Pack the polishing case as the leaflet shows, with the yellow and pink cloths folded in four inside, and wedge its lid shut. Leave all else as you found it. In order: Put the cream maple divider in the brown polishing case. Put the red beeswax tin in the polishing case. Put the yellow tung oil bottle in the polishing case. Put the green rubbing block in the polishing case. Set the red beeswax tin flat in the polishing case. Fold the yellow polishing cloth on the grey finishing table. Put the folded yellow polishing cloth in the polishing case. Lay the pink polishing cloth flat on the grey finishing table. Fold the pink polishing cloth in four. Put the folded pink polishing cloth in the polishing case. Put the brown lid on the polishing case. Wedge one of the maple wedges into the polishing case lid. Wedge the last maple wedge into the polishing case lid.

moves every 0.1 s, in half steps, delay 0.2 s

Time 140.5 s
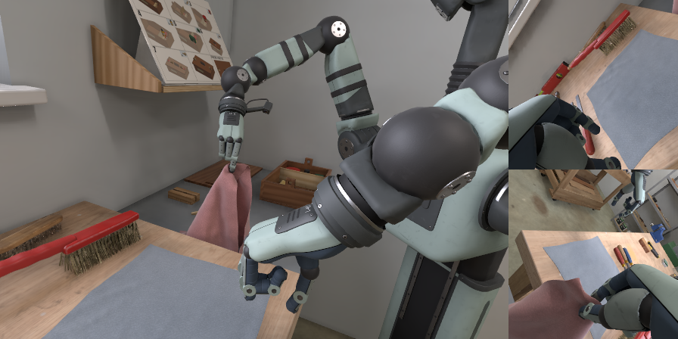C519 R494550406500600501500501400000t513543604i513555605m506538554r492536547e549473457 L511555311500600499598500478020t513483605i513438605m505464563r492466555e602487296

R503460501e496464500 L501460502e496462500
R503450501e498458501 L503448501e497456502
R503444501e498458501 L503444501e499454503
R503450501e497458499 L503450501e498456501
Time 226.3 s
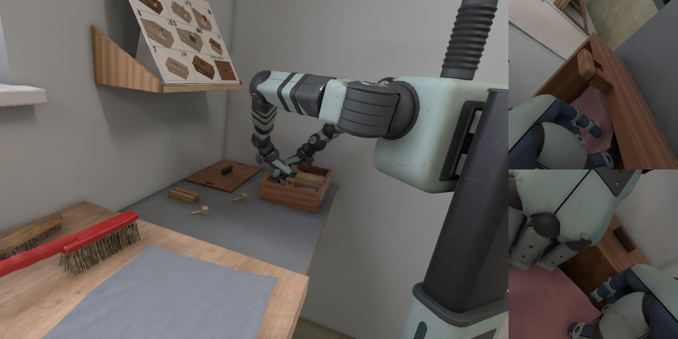C519 R544601529500600500408500538018t512518605i513561605m505536559r492534553e613505497 L536603505499600500400499505018t513482604i513439605m505464561r492467554e511509454

Rm500500503 Lm500500501
Ri500499500
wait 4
R503490500 L501490499
R503456500 L501458499
R513424501500504500500 L501422499
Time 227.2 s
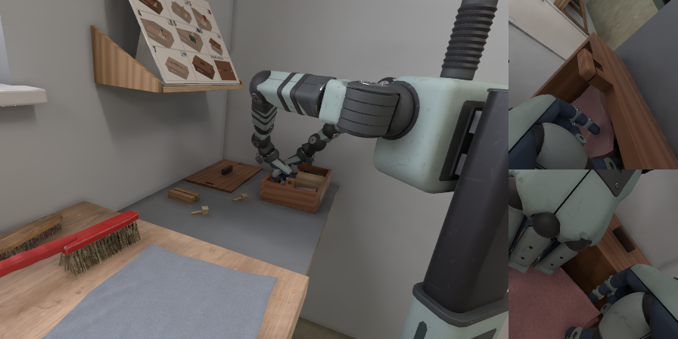C519 R544601529500600500408500538020t513517605i513562606m505536562r492534556e613504497 L536603505499600500400499505020t513483604i513438605m505464562r492466556e510509454

R545408505500516500500 L503396497500494500500e484444476
R581416512500530500500 L501394496500486500500
R609438517500540500500 L494422497500466500500
R625460521499546499500e572438509 L487456502499446499500
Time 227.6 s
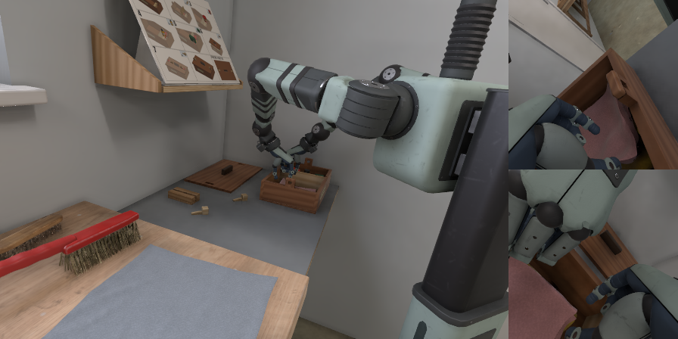C519 R548589530500600500410500543020t513517605i513562606m505536562r492534556e617492497 L536589505499600500400499503020t513483604i513438605m505464562r492466556e508500450

R629470523499548499500 L483478503499438499500
R630472524500550500500 L483484503501436499500
R632472523500550500500 L486484503501436499500
R627472519500548500500 L486484500500436500500
